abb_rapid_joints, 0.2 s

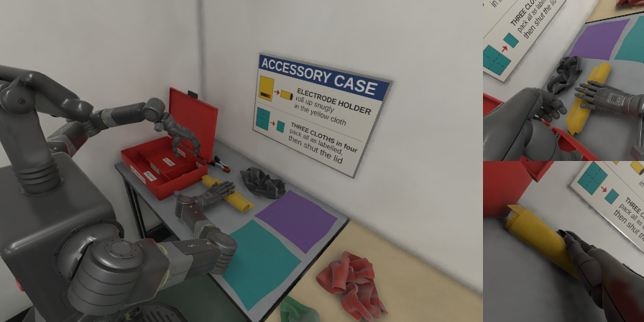R joints 56 4 -92 76 -19 -75 98, 564 69 774, 55 -1 -83, 83 -3 55, 28, tips 55 105 72, 26 144 97, 4 153 102, -18 145 97, -40 123 85. L joints 87 55 -69 111 79 -71 22, 486 184 1023, -1 0 -100, -83 56 1, 60, tips 15 -9 124, 21 -84 125, 4 -84 125, -13 -85 122, -28 -86 109. Torso joints 274. Base. Camera -5 -537 1559, 64 54 -55, 67 -74 5
T_ROB_R: MoveAbsJ [55.8,3.7,-91.7,76.2,-18.8,-75.3,98.0], vmax, fine, tool0;
T_ROB_R: g_MoveTo 28.3;
T_ROB_R: Set_thumb [55.0,105.3,72.3];
T_ROB_R: Set_index [26.3,143.9,96.7];
T_ROB_R: Set_middle [3.9,153.3,101.9];
T_ROB_R: Set_ring [-18.0,144.7,97.1];
T_ROB_R: Set_little [-39.8,122.5,85.4];
T_ROB_L: MoveAbsJ [86.6,55.3,-69.2,111.3,78.9,-71.4,21.6], vmax, fine, tool0;
T_ROB_L: g_MoveTo 59.6;
T_ROB_L: Set_thumb [14.7,-9.4,124.4];
T_ROB_L: Set_index [21.1,-83.8,125.3];
T_ROB_L: Set_middle [3.8,-84.2,125.2];
T_ROB_L: Set_ring [-12.8,-84.7,121.5];
T_ROB_L: Set_little [-27.9,-86.4,108.9];
Set_torso [273.8];
Set_base [0.0,0.0,0.0];

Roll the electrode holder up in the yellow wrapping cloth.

T_ROB_R: MoveAbsJ [56.2,3.0,-91.1,73.4,-17.8,-73.4,97.4], vmax, fine, tool0;
T_ROB_R: g_MoveTo 30.4;
T_ROB_R: Set_thumb [55.5,103.5,75.2];
T_ROB_R: Set_middle [4.0,152.7,102.7];
T_ROB_R: Set_ring [-18.1,144.8,97.1];
T_ROB_L: MoveAbsJ [86.6,55.3,-69.1,111.2,79.0,-71.5,21.5], vmax, fine, tool0;
T_ROB_L: Set_thumb [14.7,-9.8,124.4];
T_ROB_L: Set_index [21.1,-83.4,125.3];
T_ROB_L: Set_middle [3.8,-84.4,125.2];
T_ROB_L: Set_ring [-12.8,-84.8,121.5];
T_ROB_L: Set_little [-27.8,-86.0,108.9];
Set_base [0.2,0.0,0.0];
